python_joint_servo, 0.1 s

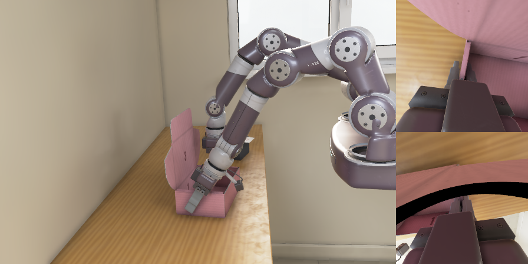R joints -11 55 0 90 -2 34 11, 522 -107 66, 2 -1 -100, 1 -100 1, 9. L joints -13 22 73 56 -91 12 101, 546 120 31, 53 9 -85, 1 -100 -10, 17. Torso joints 754. Base. Camera 186 1190 554, 28 -93 -25, -96 -28 -6
right.servo_j([-0.184, 0.955, 0.008, 1.562, -0.031, 0.598, 0.196])
right.gripper.move(0.009)
left.servo_j([-0.235, 0.376, 1.270, 0.974, -1.597, 0.211, 1.760])
left.gripper.move(0.017)
torso.move(0.754)
base.move(0.000, 0.000, 0.000)

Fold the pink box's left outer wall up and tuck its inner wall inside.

right.servo_j([-0.187, 0.952, 0.006, 1.562, -0.034, 0.603, 0.174])
right.gripper.move(0.000)
left.servo_j([-0.259, 0.425, 1.289, 0.913, -1.600, 0.276, 1.784])
left.gripper.move(0.016)
